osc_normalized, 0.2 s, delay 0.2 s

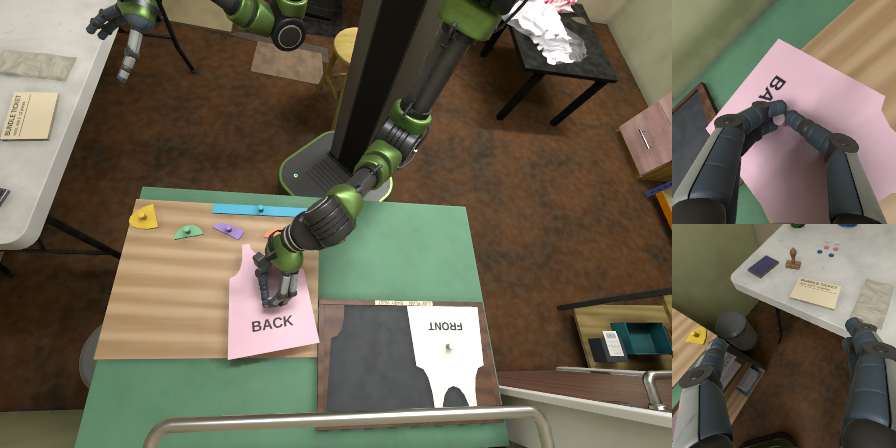R 569 -310 212, 78 -14 -62, -17 -98 0, 126, tips 0 -75 146, 12 74 147, -12 74 147. L 650 315 75, 67 33 -66, 8 -92 -38, 2, tips 0 9 144, 12 -6 145, -12 -13 146. Base. Camera 695 418 766, -37 -17 -91, -71 69 15

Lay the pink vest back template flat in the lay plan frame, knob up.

[0.000, 0.000, 0.000, 0.000, 0.000, 0.000, -1.00, 0.000, 0.000, 0.000, 0.000, 0.000, 0.000, 0.000, 0.000, 0.000, -0.074, 0.274, 0.013, -0.004, 0.009, -0.059, 1.00, 0.000, 0.000, 0.000, 0.000, 0.000, 0.000, 0.000, 0.000, 0.000, 0.000, 0.000, 0.000]
